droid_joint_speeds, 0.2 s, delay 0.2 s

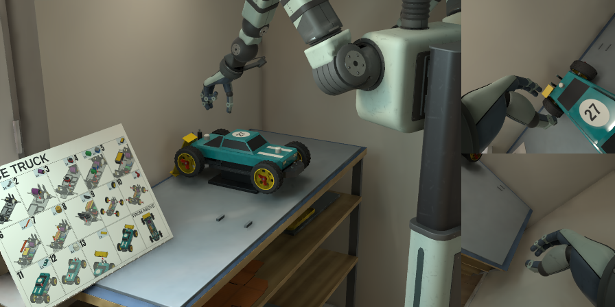R joints 156 28 -4 133 4 14 -33, 444 -259 211, 0 0 -100, 99 17 0, 17, tips 12 25 104, 20 54 106, 5 54 105, -8 34 56. L joints 154 14 4 127 21 10 9, 481 275 238, 0 0 -100, -94 -33 0, 54, tips 13 -6 105, 20 -72 106, 5 -72 105, -8 -34 55. Torso joints 778. Base. Camera -1040 1280 772, 77 -53 -35, -57 -82 -1

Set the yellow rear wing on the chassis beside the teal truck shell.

[0.00, 0.00, 0.00, 0.00, 0.00, 0.00, 0.00, 0.78, 0.000, 0.000, 0.000, 0.000, 0.000, 0.000, 0.000, 0.000, 0.000, 0.000, 0.000, 0.000, -0.18, -0.27, 0.13, -0.29, 0.38, -0.40, 0.79, 0.33, 0.000, 0.000, 0.000, 0.000, 0.000, 0.000, 0.000, 0.000, 0.000, 0.000, 0.000, 0.000, 0.000, 0.000, 0.000, 0.00]
